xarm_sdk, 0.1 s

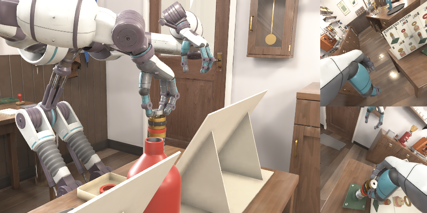R 679 -249 212, 0 1 -100, 24 97 1, 36, tips 22 30 153, 33 86 155, 9 86 154. L 585 169 298, 0 0 -100, -100 1 0, 60, tips 21 -18 154, 30 -98 155, 6 -98 154. Base. Camera 1177 -997 408, -53 82 -20, 84 55 1
right.set_servo_cartesian([679.1, -249.3, 212.2, 179.6, -0.2, 165.9])
right.set_gripper_position(257)
right.move_thumb(21.7, 30.0, 153.0)
right.move_index(33.2, 86.3, 155.0)
right.move_middle(8.6, 86.4, 154.3)
left.set_servo_cartesian([585.2, 169.0, 298.5, 179.9, -0.1, -90.4])
left.set_gripper_position(426)
left.move_thumb(21.4, -18.1, 153.6)
left.move_index(29.7, -98.5, 154.7)
left.move_middle(6.0, -98.0, 154.3)
base.move(0.0, 0.0, 0.0)

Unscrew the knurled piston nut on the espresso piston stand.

right.set_servo_cartesian([678.9, -249.0, 212.6, 179.5, -0.1, 165.9])
right.set_gripper_position(205)
right.move_thumb(21.7, 34.0, 153.0)
right.move_index(33.2, 80.3, 154.0)
right.move_middle(8.6, 81.5, 154.3)
left.set_servo_cartesian([584.8, 168.9, 298.7, 179.9, -0.1, -90.4])
left.move_thumb(21.3, -17.8, 153.6)
left.move_index(29.7, -98.2, 155.1)
left.move_middle(6.0, -97.9, 155.0)
base.move(-0.2, 0.0, 0.0)
